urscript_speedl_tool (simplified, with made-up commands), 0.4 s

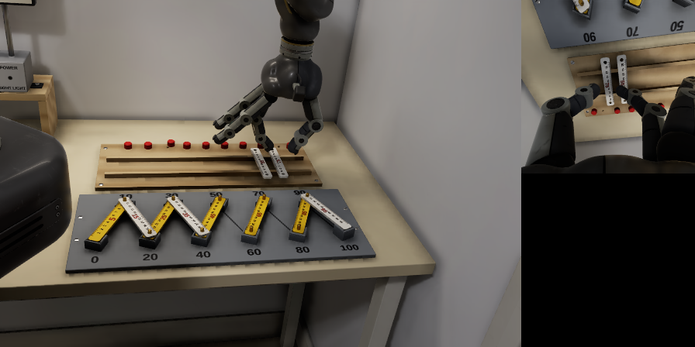R 86 457 914, -2 100 -1, -100 -2 -3, 27, tips 0 -26 176, 30 122 159, 0 24 179, -30 124 157. Camera 520, 5 50 86, 100 -10 0

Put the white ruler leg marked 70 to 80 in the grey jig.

speedl(in_tool([-0.019, 0.006, 0.030, 0.01, 0.00, -0.36]), a=5)
rq_move(210)
set_thumb([0.000, 0.000, 0.000])
set_index([0.000, 0.000, 0.000])
set_middle([0.000, 0.000, 0.000])
set_ring([0.000, 0.000, 0.000])
